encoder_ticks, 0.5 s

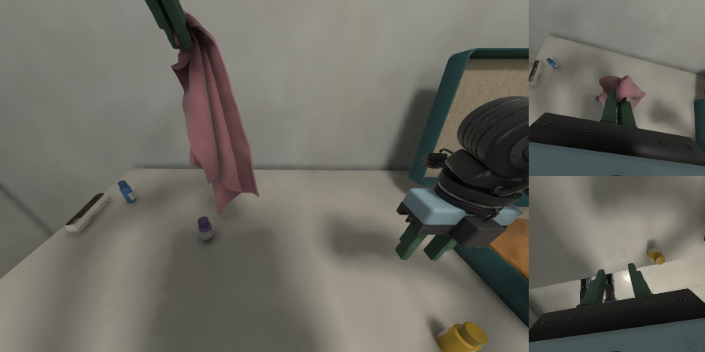R joints 126 61 -75 127 -73 105 -111, 382 -265 245, 0 0 -100, -1 -100 0, 40. L joints 157 25 -78 82 -92 102 -122, 539 127 546, 64 1 -77, 0 -100 0, 4. Torso joints 400. Base. Head 0 34. Camera 205 -1 523, 83 0 -57, 0 -100 0
3478,2743,1190,3494,1217,3240,790,40,3835,2328,1162,2985,1004,3211,655,4,400,0,0,2048,2048,2439

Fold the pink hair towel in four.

3477,2744,1190,3494,1217,3239,790,40,3835,2328,1162,2985,1003,3211,657,2,400,-14,-75,2048,2048,2440
